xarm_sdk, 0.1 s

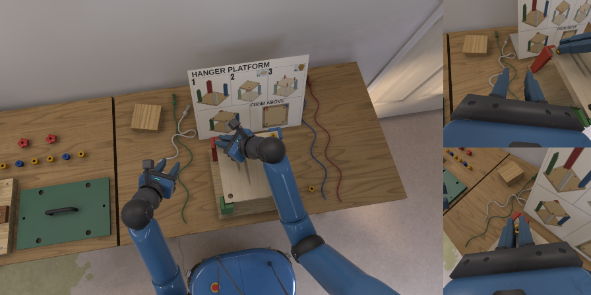R 594 23 1055, 47 53 -70, 76 -66 1, 12. L 534 194 1075, 69 -33 -64, -43 -90 0, 34. Base. Camera 264 70 1940, 33 -5 -94, -16 -99 -1
right.set_servo_cartesian([594.5, 23.0, 1055.5, 179.0, -45.4, 49.8])
right.set_gripper_position(112)
left.set_servo_cartesian([534.4, 194.5, 1075.2, -179.8, -50.0, -25.4])
left.set_gripper_position(306)
base.move(0.0, 0.0, 0.0)

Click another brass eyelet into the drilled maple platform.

right.set_servo_cartesian([594.9, 23.2, 1058.4, 179.7, -43.8, 49.3])
right.set_gripper_position(113)
left.set_servo_cartesian([536.6, 194.5, 1074.6, -179.9, -49.9, -25.4])
base.move(0.0, -0.1, 0.0)
